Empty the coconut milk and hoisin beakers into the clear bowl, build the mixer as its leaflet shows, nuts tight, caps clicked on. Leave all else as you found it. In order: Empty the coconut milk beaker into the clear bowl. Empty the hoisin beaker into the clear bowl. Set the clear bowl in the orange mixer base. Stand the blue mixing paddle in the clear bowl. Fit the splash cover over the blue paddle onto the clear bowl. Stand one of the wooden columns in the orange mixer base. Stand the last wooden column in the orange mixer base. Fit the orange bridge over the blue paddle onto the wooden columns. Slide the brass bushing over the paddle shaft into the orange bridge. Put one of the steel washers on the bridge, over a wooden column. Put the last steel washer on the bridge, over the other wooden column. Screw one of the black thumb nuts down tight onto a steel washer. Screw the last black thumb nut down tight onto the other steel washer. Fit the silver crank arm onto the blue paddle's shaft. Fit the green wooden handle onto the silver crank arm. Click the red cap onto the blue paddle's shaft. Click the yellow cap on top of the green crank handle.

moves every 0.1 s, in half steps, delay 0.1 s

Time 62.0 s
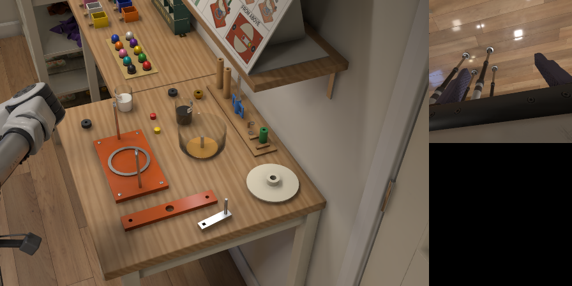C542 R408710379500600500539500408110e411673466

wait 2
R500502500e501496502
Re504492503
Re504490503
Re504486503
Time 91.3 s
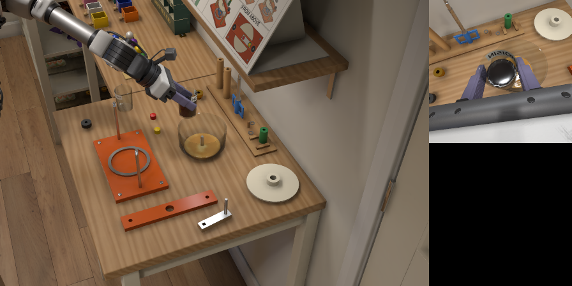C542 R488722532574567506520486403050e364657564

R520510417485506501500e545526509
R515506430485504501500e537522507
R511504446485504501500e527518505
R509502464488504499500e516510501
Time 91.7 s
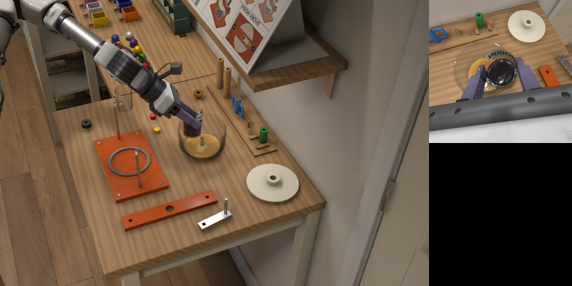C542 R491724516573568495517475405050e373662565

R507500479493504499500e509502500
R502500490e504504500
R500498496498500501500
hold
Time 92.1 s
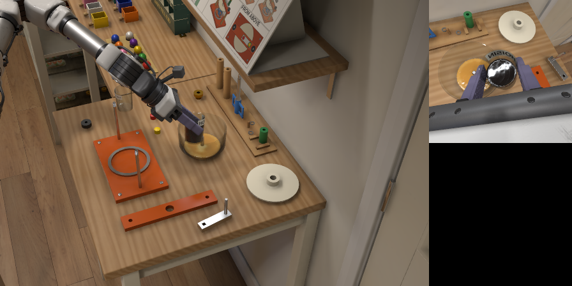C542 R492724512573567491515471406050e376664566

hold
hold
hold
hold
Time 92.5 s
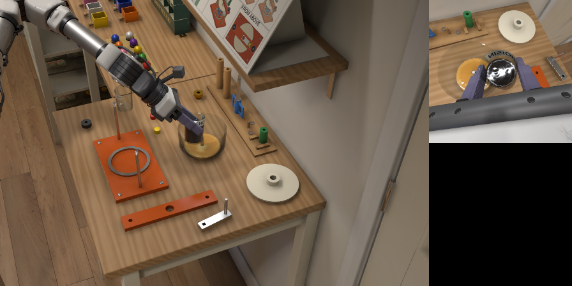C542 R492724512573568491515471406050e376664566

hold
hold
hold
hold
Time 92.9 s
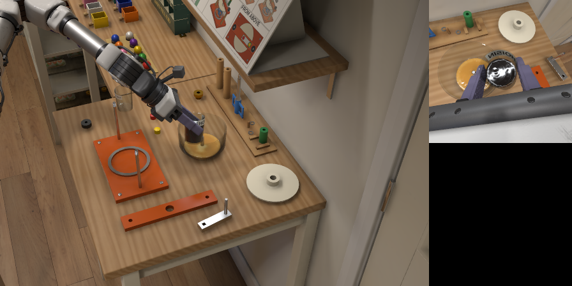C542 R492724512573568491515471406050e376664566

Re501488497
Re505464491
Re508446485
Re511440481
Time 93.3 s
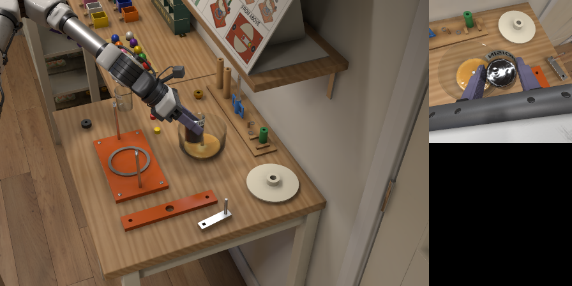C542 R492724512573568491515470406050e376661565

R501498502e510450484
Re505472491
hold
hold
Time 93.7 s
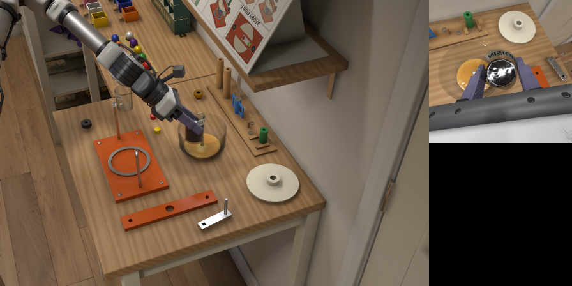C542 R492724512573568491515471406050e378651562

hold
R499500498496496502500
R499498498492494502500e498518505
R500498496485488505500e496532511
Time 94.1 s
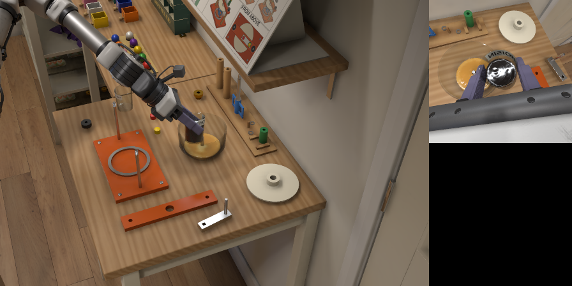C542 R492724512573568491517469406050e378651562

R502496495477484507500
R503496492471480510500
R503496492469480509500
R501500493468480511500
